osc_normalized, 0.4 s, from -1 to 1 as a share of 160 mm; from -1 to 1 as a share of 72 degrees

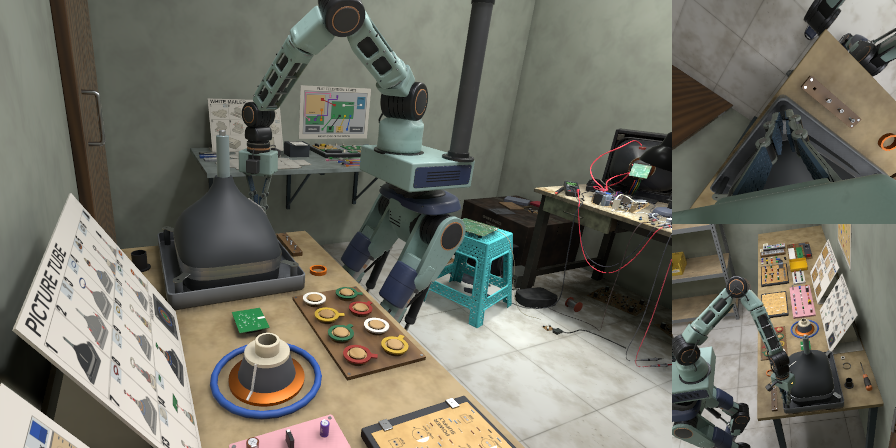R 433 -93 73, 0 1 -100, -78 63 1, 8. Base. Camera 783 1049 480, -44 -83 -34, -89 45 6

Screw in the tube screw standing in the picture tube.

[0.000, 0.000, 0.000, 0.001, 0.000, -0.342, 0.93, 0.000, 0.000, 0.000]
